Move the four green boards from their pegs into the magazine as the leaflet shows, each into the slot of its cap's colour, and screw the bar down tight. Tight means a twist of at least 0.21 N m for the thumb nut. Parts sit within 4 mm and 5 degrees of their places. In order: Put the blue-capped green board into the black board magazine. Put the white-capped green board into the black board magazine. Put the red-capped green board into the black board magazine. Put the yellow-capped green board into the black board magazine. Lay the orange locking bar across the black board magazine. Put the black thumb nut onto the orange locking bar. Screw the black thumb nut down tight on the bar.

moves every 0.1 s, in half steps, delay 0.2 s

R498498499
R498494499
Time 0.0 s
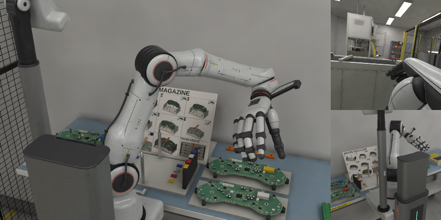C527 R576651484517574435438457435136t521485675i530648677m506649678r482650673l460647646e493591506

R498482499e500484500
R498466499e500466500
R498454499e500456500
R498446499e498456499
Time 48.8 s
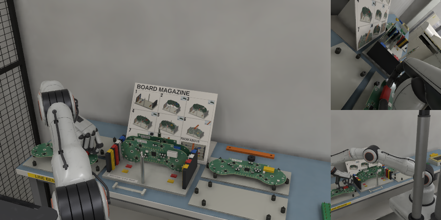C527 R414711580494599488595502468020t524537654i524594655m509564590r486560580l469559572e420619500

R524438511523494531500
R523446508524494529500
R522450506525494527500
R522454504527494528500
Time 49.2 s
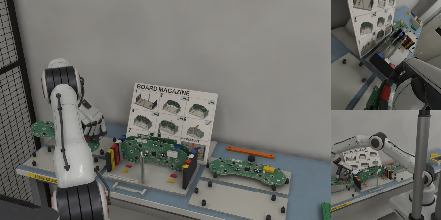C527 R417696584475597501593524474020t524537655i524594655m509564589r486561580l469559572e429597492

R523458502527496526500
R525460499530498525500
R524462496531498523500
R525464494532498522500
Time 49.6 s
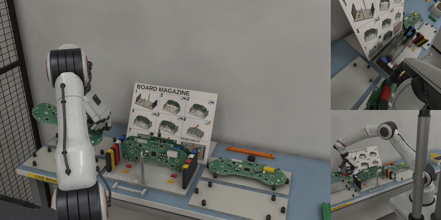C527 R420687587456588518587547485020t524537655i524594655m509564589r486561580l469559572e438581480

R525466494532500522500
R526468492533502520500
R527470490534502516500
R527474489535504514500
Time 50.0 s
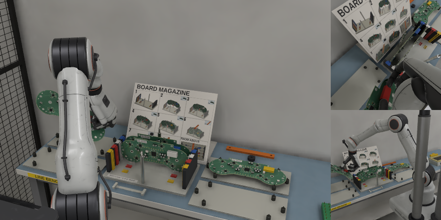C527 R424679588442573536578563499020t524537655i524594655m509564589r486561580l469559572e445571466

R529474485534506512500
R530476483534510507500
R532476480535512505500
R534480479532514502500
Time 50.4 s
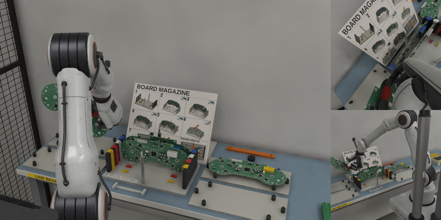C527 R429672587436554554571569515020t523537654i524594655m509564589r486561580l469559572e449565454

R540482477532518498500
R542484476531520495500
R546488473528522491500
R550492473523524489500
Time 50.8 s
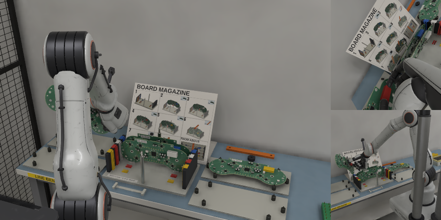C527 R437667584442538573573564524020t523538654i524594656m509564589r486561580l469559572e450562445

R557496469520526485500
R563498466519528483500
R565500465517528482500
R568500464516530481500
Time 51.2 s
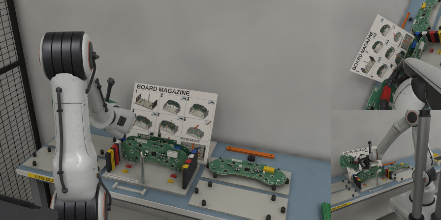C527 R449664579459527587582553522020t523538654i524594656m509564589r486561580l469559572e450561441

R571502463512530479500
R573504464511530476500
R572504465510532478500
R572506465508532477500
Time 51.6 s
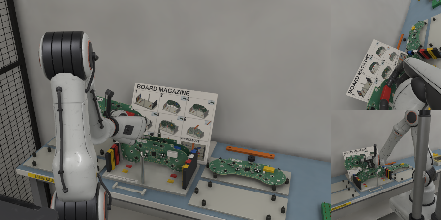C527 R463664572479522595591540511020t523538654i524594656m509564589r486561580l469559572e449561442

R574512464505532476500
R575520467504532478500
R576530470502532477500
R575540473501530478500
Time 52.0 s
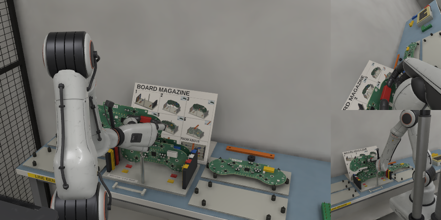C527 R482665563506519598597520490020t522538654i524594656m509564589r486561580l469559572e449563450

R568552479500526482500
R552556485500520487500
R523552493
R503540499
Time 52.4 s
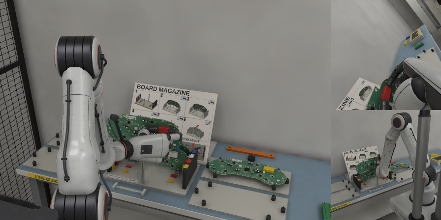C527 R499673557529516594595504470020t522538654i524594656m509564589r486561580l469559572e450571467

R497518501
R498506499501502503500
hold
hold
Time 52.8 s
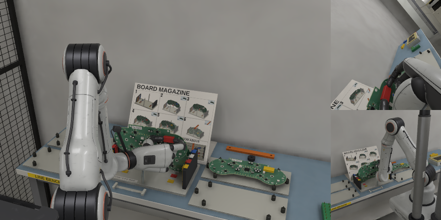C527 R502681556534515593594501466020t522538654i524594656m509564589r486561580l469559572e450578478

hold
R502510501504502500500t504515495i502487495
R502522501506502501500
R500528500504502500500
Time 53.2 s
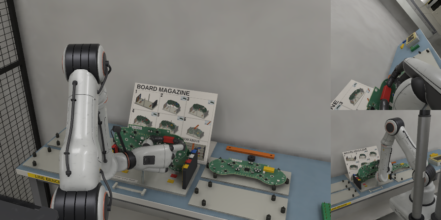C527 R502682556534515593594501465020t522538654i524594656m509564589r486561580l469559572e450578478

R501528498
R501532498
R500538496500500500500
R499542497501500498500
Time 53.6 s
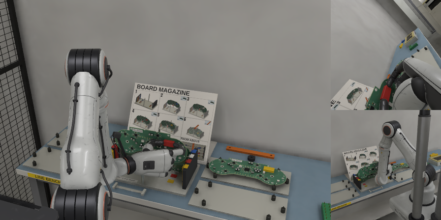C527 R502687557536512593593502464020t523538654i524594656m509564589r486561580l469559572e449584484

R499546497499500497500
R499540497497498496500
R499530497498500495500
R499520497499502493500
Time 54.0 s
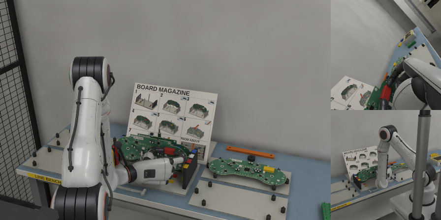C527 R503695557536512593593501464020t524538654i524594656m509564589r486561580l469559572e449593492

R499514497499502493500
R499510497499502493500
R499510497499502493500
R499508497498502495500
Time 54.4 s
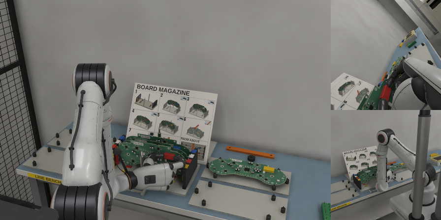C527 R503702557535512593594496465020t525538655i524594656m509564589r486561580l469559572e449598496

hold
hold
R499500497
R501498498500500500500
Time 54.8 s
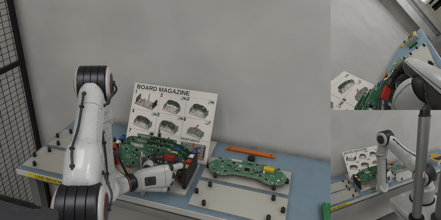C527 R503703557535512593594493466020t526538655i524594656m509564589r486561580l469559572e449600497

hold
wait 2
R501498498500500500500
hold
Rt499514494
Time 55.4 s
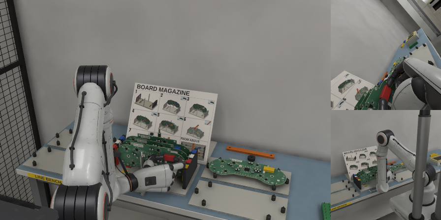C527 R503703557534513593594493466020t526538655i524594656m509564589r486561580l469559572e450600497

hold
Rt499514495
R501500498501502498500t500507498i501494498
R499500497504504497500t501500500i500500501
Rt500499500i500501500
R501500498t500498500i500502500r501500500l499500500
Rt499498500i499502500
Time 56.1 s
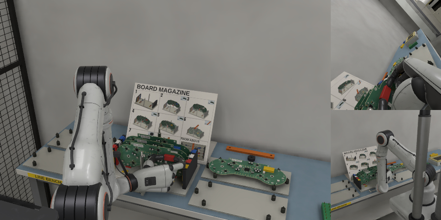C527 R503703557535512593594493465021t526537655i524594656m509564589r486561580l469559572e449601497

Rt499496501i499504500
R499500497i499505500r499500500l501500500
Rt499495500
Rt499495500i499505500
Rt499495500
Rt499495499
Rt499495500
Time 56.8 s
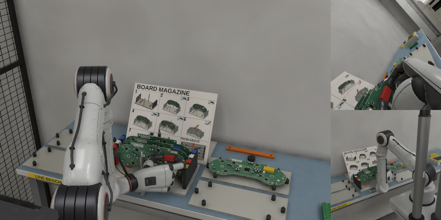C527 R503703557535512593594493465026t525534655i524598655m509564589r486561580l468559572e450601497

R500500496i498503501
R502498496
R503498495
R504496495i499503501
R502490487
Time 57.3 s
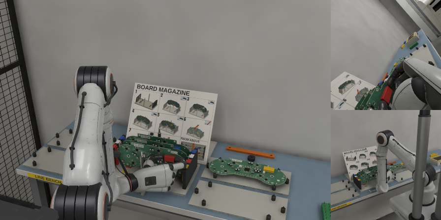C527 R503703557535512593593492465029t524531655i524599656m509564589r486561580l468559572e450601497

R500480476t501499500
R498456477t499501500m499497517r500496514l502496513
R500426487t499505500i500497499m500497516r500496513l502496512
R503404495t499507499i501495498m500499507r500499506l501499505
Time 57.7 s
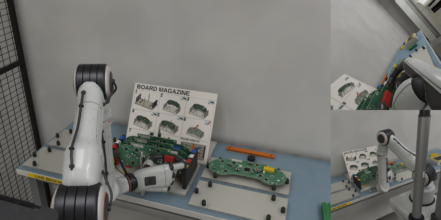C527 R503700554536512593593493465032t525529655i523601656m509564590r486561580l468559573e449599496

R506396496t499502500i500499500m500501503r500500503l500500502
R524400500496498503500t500499500
R549414503492492507500
R569434508490488513500
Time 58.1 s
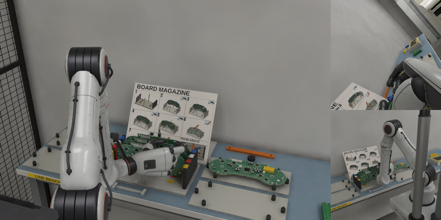C527 R504680553536512593593493465025t523534654i524599656m509562604r486557592l470555583e450582482

R578458508486486516500
R582474508482484516500t500498501i500502501
R579488506480484515500
R579494506479484517500
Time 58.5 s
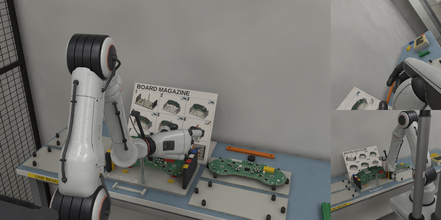C527 R518668555525523594597500474027t524533655i523600656m509562606r486557594l470555584e458567459

R582500505477484516500
R584502504475486515500
R582506504473488514500
R582506505473488516500
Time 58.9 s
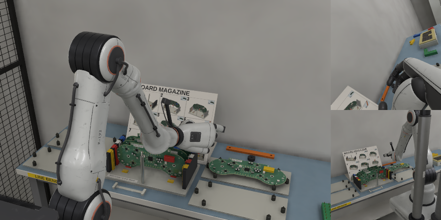C527 R534668557510539592599508486029t523531655i523601657m509562606r486557594l470555584e464563447

R582508505471488515500
R582510504469490514500
R582512504467492513500
R582512504464494510500
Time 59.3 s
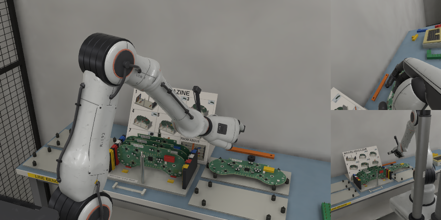C527 R551671558496557582598516494029t523531655i523601657m509562606r486557594l470555584e470564445

R581514503463496507500
R582514499463498507500
R580516500463500504500
R569518504462504502500
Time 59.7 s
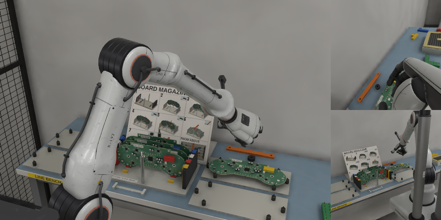C527 R567675559487575565597523493029t523531655i523601657m509562606r486557594l470555584e479569451

R561520507462506500500
R557520507462506495500
R555524506462508495500
R550528506463508494500
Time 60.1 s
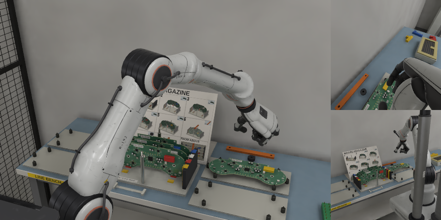C527 R582680559485589542596523485029t523531655i523601657m509562606r486557594l470555584e490578462

R547532509463508489500
R543538507464510487500
R539544505464510487500
R532556502468508487500
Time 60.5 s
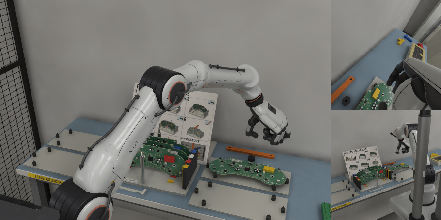C527 R593686559491598517596514474029t523531655i523601657m509562606r486557594l470555584e498594474

R522570500476508486500
R512566499487504490500
R502552501
R498528499
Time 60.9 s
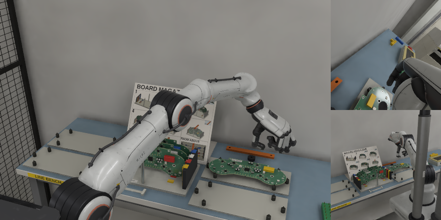C527 R600699558498600497594501466029t523531655i523601657m509562606r486557594l470555584e504616486

R496512498
R498500499
R498496499500500500500
hold
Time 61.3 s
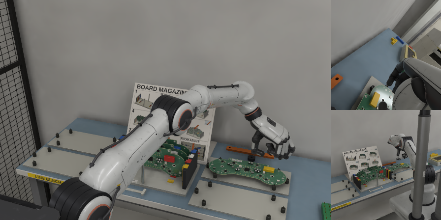C527 R600705558500600496594499466029t523531655i523601657m509562606r486557594l470555584e504621488

hold
R498510499
R499526497
R499544497
